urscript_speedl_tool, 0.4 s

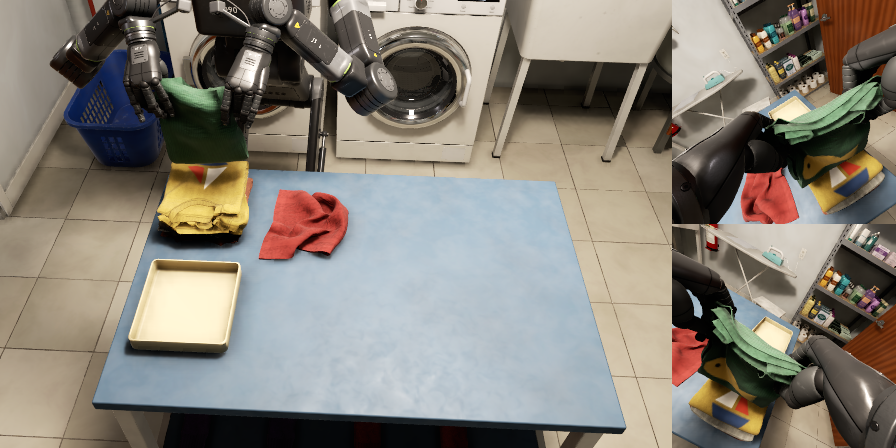R -336 782 1060, 23 97 -10, 1 -11 -99, 2, tips 16 36 123, 22 53 126, 3 53 128, -12 42 118, -28 88 110. L -201 782 1049, -25 97 -6, 17 11 98, 0, tips 25 -59 117, 20 -74 125, 5 -38 120, -12 -55 121, -28 -84 110. Base. Camera 1034, 1 73 69, 100 -2 0

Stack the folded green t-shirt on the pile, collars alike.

speedl(in_tool([-0.023, -0.054, 0.011, 0.20, 0.01, -0.05]), a=5) # right
rq_move(255) # right
set_thumb([0.000, 0.000, 0.000]) # right
set_index([0.000, 0.000, 0.000]) # right
set_middle([0.000, 0.000, 0.000]) # right
set_ring([0.000, 0.000, 0.000]) # right
set_little([0.000, 0.000, 0.000]) # right
speedl(in_tool([0.022, 0.059, 0.024, -0.14, 0.00, -0.11]), a=5) # left
rq_move(255) # left
set_thumb([0.000, 0.000, 0.000]) # left
set_index([0.000, 0.000, 0.000]) # left
set_middle([0.000, 0.000, 0.000]) # left
set_ring([0.000, 0.000, 0.000]) # left
set_little([0.000, 0.000, 0.000]) # left
set_base([0.000, 0.000, 0.000])
